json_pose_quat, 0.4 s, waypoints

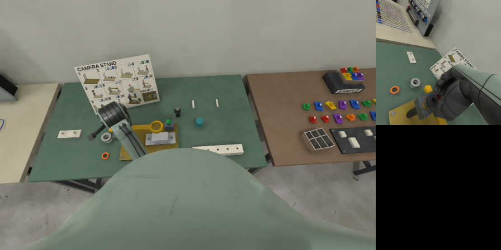R 500 307 242, 0 -1 -100, 81 59 0, 29, tips 10 29 148, 31 77 150, 8 77 150, -13 48 80. Base. Camera 95 -5 942, 49 -3 -87, -6 -100 0
{"arm": {"position": [0.500, 0.307, 0.242], "rotation": [0.002, 0.452, 0.892, -0.002], "gripper": 0.029, "thumb": [0.010, 0.029, 0.148], "index": [0.031, 0.077, 0.150], "middle": [0.008, 0.077, 0.150], "ring": [-0.013, 0.048, 0.080]}, "base": [0.000, 0.000, 0.000]}

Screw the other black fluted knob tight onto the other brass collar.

{"arm": {"position": [0.466, 0.331, 0.241], "rotation": [-0.001, 0.452, 0.892, 0.000], "gripper": 0.021, "thumb": [0.025, 0.039, 0.148], "index": [0.031, 0.078, 0.150], "middle": [0.008, 0.078, 0.150], "ring": [-0.013, 0.048, 0.079]}, "base": [0.000, 0.000, 0.002]}
